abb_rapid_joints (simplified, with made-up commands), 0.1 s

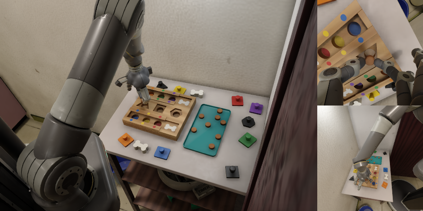R joints -31 51 32 100 -51 47 -23, 375 460 81, 0 0 -100, -9 100 0, 18, tips 0 -23 175, 30 100 174, 0 19 177, -30 100 174. Torso joints 883. Base. Camera 234 -392 914, 16 67 -72, 93 -36 -12
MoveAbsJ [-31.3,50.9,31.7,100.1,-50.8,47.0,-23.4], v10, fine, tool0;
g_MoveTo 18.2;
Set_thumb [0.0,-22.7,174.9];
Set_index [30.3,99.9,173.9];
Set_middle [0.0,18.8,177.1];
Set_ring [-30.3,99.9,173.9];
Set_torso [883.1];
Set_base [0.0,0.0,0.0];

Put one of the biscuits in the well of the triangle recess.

MoveAbsJ [-31.2,50.9,31.8,100.1,-50.8,46.9,-23.4], v10, fine, tool0;
g_MoveTo 3.3;
Set_thumb [0.0,-16.6,173.0];
Set_index [30.3,95.6,176.2];
Set_middle [0.0,9.1,173.9];
Set_ring [-30.3,95.6,176.2];
Set_base [-0.1,0.0,0.0];
